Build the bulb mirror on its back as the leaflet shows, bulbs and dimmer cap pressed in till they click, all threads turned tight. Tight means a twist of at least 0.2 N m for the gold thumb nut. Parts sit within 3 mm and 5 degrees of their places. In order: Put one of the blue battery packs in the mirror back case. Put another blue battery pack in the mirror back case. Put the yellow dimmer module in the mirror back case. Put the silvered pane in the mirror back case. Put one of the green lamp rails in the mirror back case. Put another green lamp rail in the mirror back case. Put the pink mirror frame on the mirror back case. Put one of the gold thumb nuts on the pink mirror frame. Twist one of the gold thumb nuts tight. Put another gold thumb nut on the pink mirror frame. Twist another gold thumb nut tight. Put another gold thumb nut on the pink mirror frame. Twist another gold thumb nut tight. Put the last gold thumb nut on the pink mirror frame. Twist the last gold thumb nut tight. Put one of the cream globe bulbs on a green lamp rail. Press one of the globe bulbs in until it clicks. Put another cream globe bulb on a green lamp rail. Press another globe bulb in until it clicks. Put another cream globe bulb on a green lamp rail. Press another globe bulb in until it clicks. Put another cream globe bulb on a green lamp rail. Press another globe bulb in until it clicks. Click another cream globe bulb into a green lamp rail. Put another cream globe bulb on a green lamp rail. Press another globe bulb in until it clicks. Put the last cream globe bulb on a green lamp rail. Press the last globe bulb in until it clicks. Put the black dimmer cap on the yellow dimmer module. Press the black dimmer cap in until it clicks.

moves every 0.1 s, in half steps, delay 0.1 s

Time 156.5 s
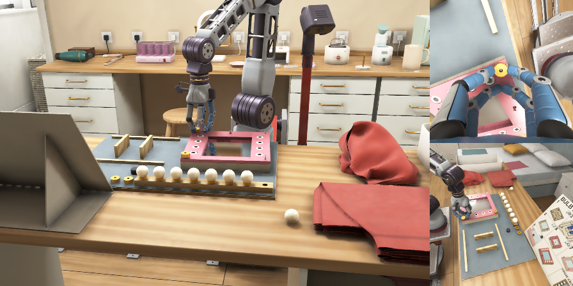C522 R487615563500600501544499590020t519482647i518518647m482507643r482493643e543511626

R503500517500404500500t500499500i500501500m500501500
R500500520500388500500m500501500r500498500
R497500518500386500500t500498499i500503499m500503500r500497500
R493500517500386500500t500496499i500504499m500508501r500491501
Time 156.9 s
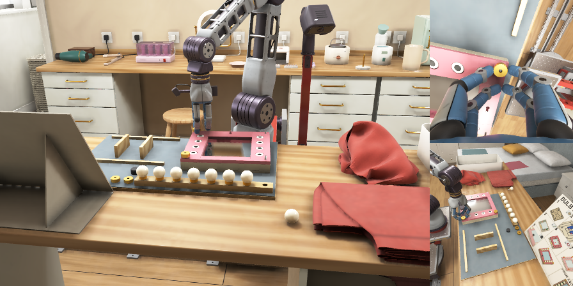C522 R487615567500600501466499594023t519480647i518519647m482509643r482491643e546512628

R489500515500386500500t500497499i500503499m500510502r500490502
R486500512500386500500t500499500i500501500m500510503r500490503
R483500510500386500500r500493502
R483500507501384498500m500504501
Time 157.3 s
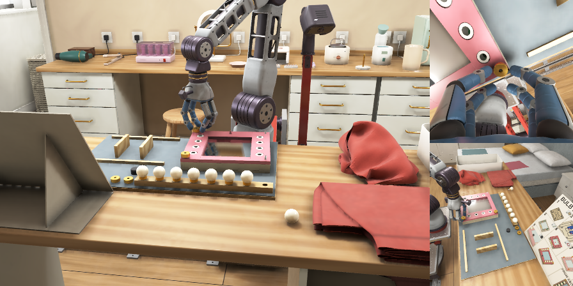C522 R484615569500600501412499547029t519477647i518522646m482519645r482481645e547512628

R482500502501382498500m500502501r500498501
R480500498500380500500
R480500493500380500500
R484500488500380500500m500501500
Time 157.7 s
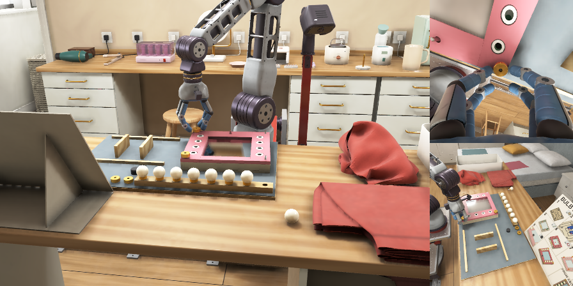C522 R480615570500600501408500462028t519478647i518522646m482521647r482478647e545511625

R486500485500380500500
R489500485500380500500
R493500483500382500500
R498500482500382500500
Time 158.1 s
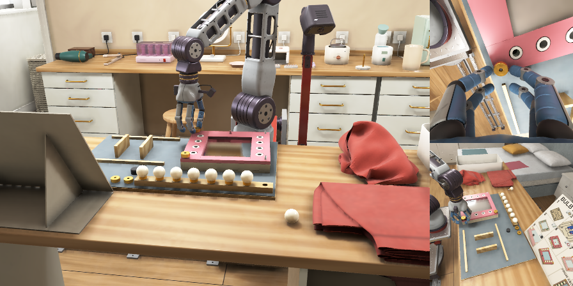C522 R477615566500600501482501402028t519478647i518522646m482522647r482478647e541511622

R502500480501380498500
R507500480501380498500
R510500483498380499500
R514500488498380499500
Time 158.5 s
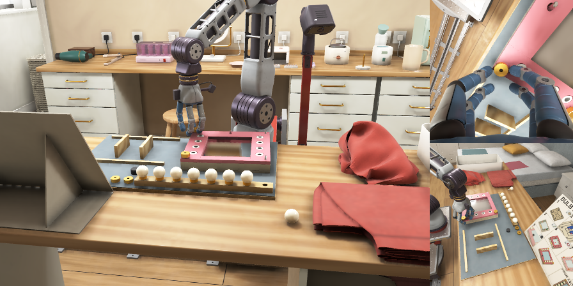C522 R479615562500600501565501424028t519478647i518522646m482522647r482478647e539511621

R517500490500382500500
R517500493500382500500
R520500497500380500500
R519500501501384498500
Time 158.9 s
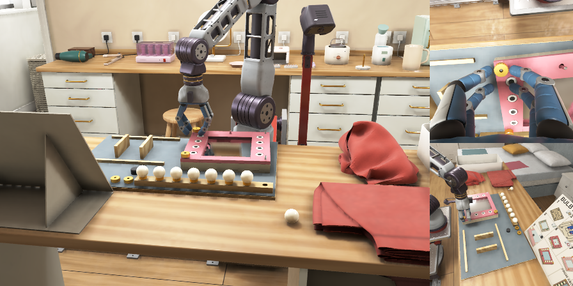C522 R482615560500600501600500491028t519478647i518522646m482522647r482478647e540511622

R516500504501392498500
R511500505498426499500r500499500
R505500504498470499500
R500500500500494500500
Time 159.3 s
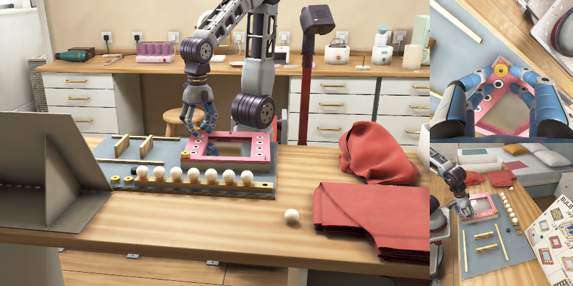C522 R485615561500600501584500554028t519478647i518522646m482522647r482478647e542511624

hold
R500500500t500501500m500499500r500501500
R500502500500502500500t500504500i500496500m500496500r500504500
Rt500508500i500493500m500492500r500508500
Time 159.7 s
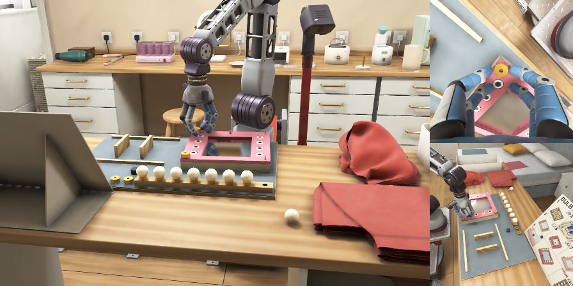C522 R485615561500600501584500554027t519479647i518521646m482521647r482479647e542511624

R500500500500504500500t500510500i500490500m500490500r500511500
R500500500500508500500t500504498i500494498m500494498r500507498
R498500499500514500500t500514493i500479491m500482491r500518491
R498500499500520500500t500524487i500467481m500471482r500528482
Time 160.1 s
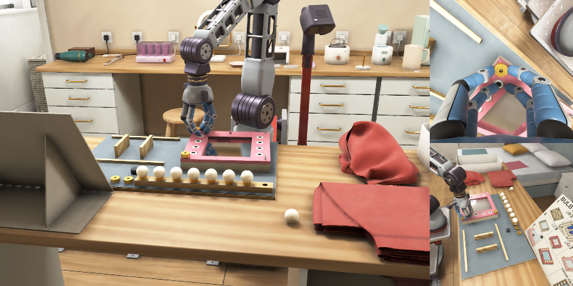C522 R485615561500600501586500550020t519482647i518518647m482513646r482488646e542511624

R492500497500548500500t500527485i500464478m500471481r500529481
R485500497500584500500t500529486i500462478m500475485r500525485
R482498497500604500500
R483498500500608500500t500527486
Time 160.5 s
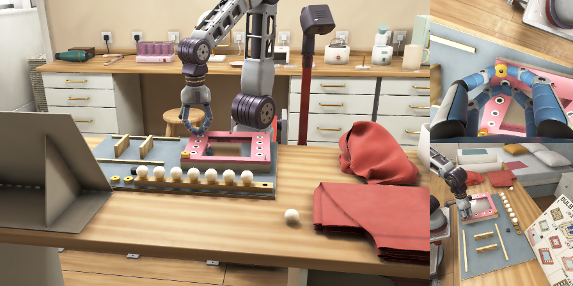C522 R482616560500600501600500497016t519484646i518517646m482505641r482495641e540511622

R484498506502610501500
R484498508502610501500
R485498511500610500500
R488498513500610500500
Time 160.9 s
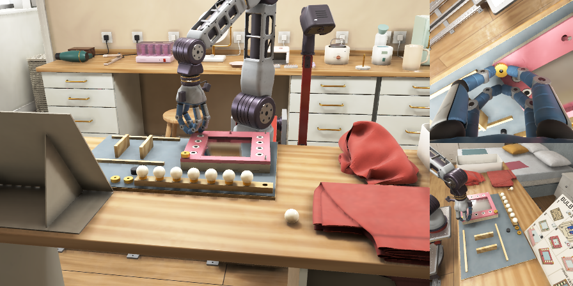C522 R479616562500600501566500425016t519484646i518517646m482505642r482495642e539511621

R491498516502610501500
R496498516502610501500
R497498518500610500500
R502498518500610500500
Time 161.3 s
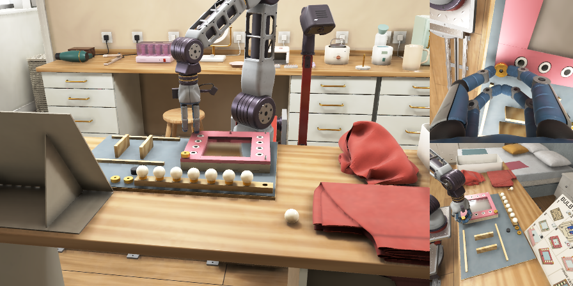C522 R478616565500600501501501400016t519484646i518517646m482505642r482495642e540511621

R506498516502610501500
R508498516502610501500
R512498514500610500500
R513498512499610502500
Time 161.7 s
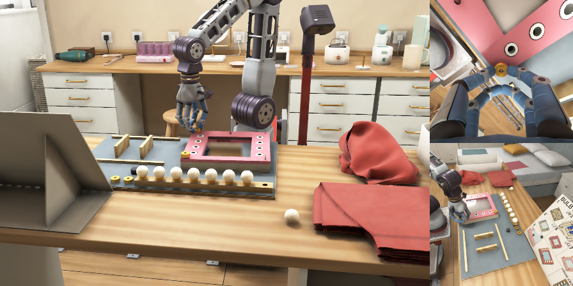C522 R479616569500600501421501439016t519484646i518517646m482505642r482495642e544511624

R516498509500610500500
R516498504500610500500
R514498501500592500500
R510498500500566500500
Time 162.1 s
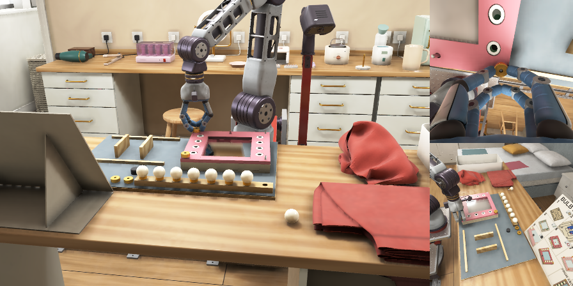C522 R483616570500600501401500510016t518484646i518516646m482505642r482495642e546512626

R506498499500540500500
R502498501
hold
hold
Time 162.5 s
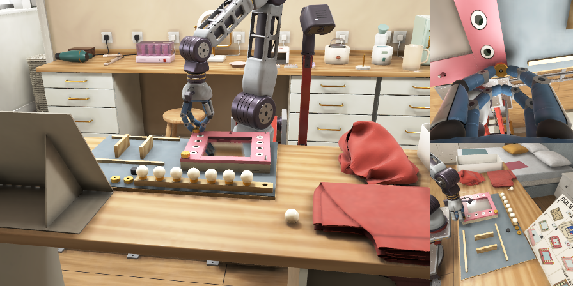C522 R484616570500600501404500528016t518484646i518516646m482505642r482495642e547512627

R506500499500532500500
R511500495500562500500
R509498494500562500500
R506498495500546500500
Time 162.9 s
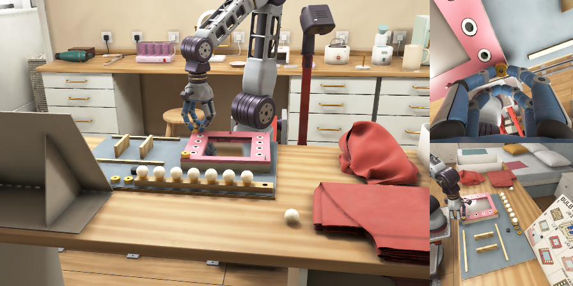C522 R485616569500600501418499557016t517484646i518516646m482505642r482495642e546512628

R504500498500526500500
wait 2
R500498500500502500500t501521490i499470485m500481489r500519489
R500496500t500507497i500489496m500493497r500507497
Rt500499500i500500501m500500501r500500501
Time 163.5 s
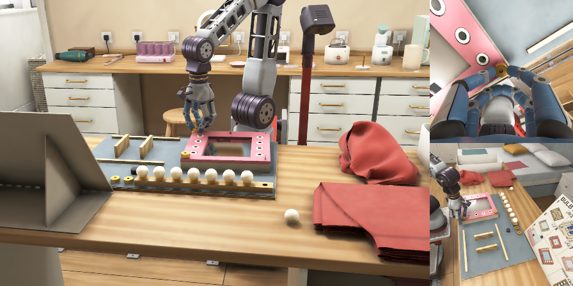C522 R485615568500600501424499565017t517484646i518517646m482505642r482495642e546512628

R500496500i500501500m500501500r500499500
R500482500500500500500t501499500
R496470495500496500500i500500499m500500499r500500499
R480470476500480500500t500498499i500502499m500502499r500498499
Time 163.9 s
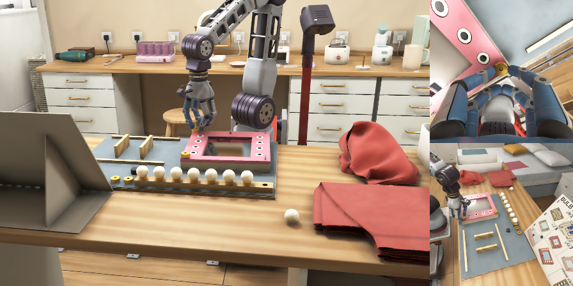C522 R485612568500600501424499565020t517482646i518518647m482507642r482493643e547512629

R464480457500460500500t500493500i500506500m500512502r500488502
R452488440500446500500t501494500m500514503r500486503
R446490431500438500500m500513504r500487504
R441494428500434500500m500508502r500492502
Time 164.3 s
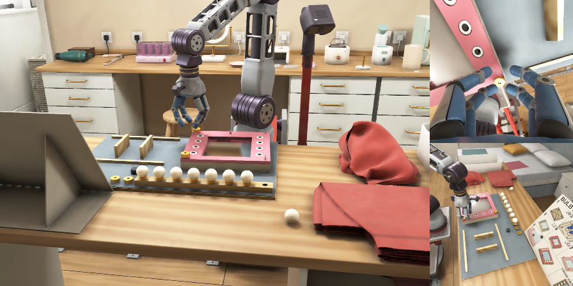C522 R477609558500600502408499539031t518476646i518523646m482518644r482483645e541511622

R439496427498432499500m500505501r500495501
R439500427498432499500m500503501
R439502427499434502500
R439502427499434502500
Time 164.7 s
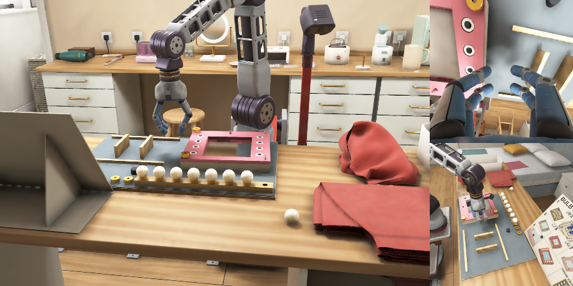C522 R464608543500600501401500489032t518476646i518524647m482524646r482476646e527511608

R441504428497432500500
R441506428497432500500
R441506428500434500500
R442508426500434500500
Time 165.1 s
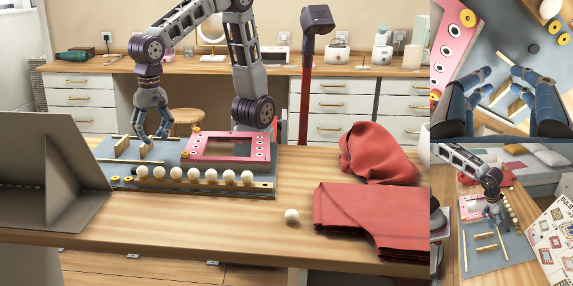C522 R449609525500600501422501438032t518476646i518524647m482525647r482476646e511516590

R441510425497434500500
R441512428497434500500
R441514428499434502500
R441518428500434500500
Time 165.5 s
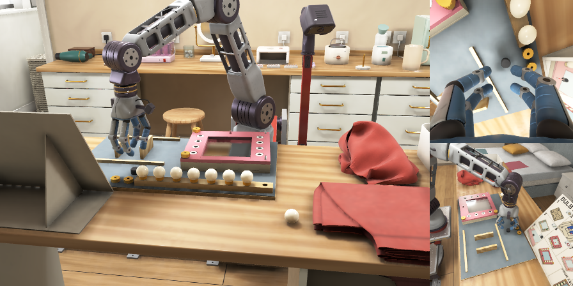C522 R436612509500600501461501408032t518476646i518524647m482525647r482476646e498524576

R443524432500436500500
R454530444497448500500
R468530459497462500500
R481526479499480502500
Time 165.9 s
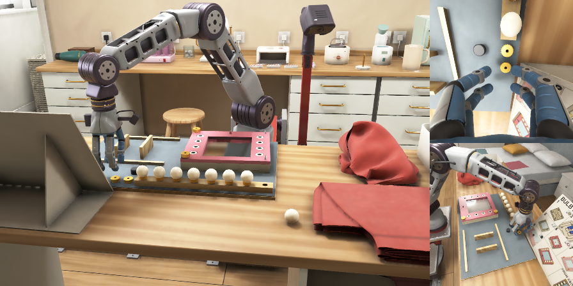C522 R426618497501600500499500400032t518476646i518524647m482525647r482476646e489534565

R493520493
R500510500
R500506500500500500500
hold
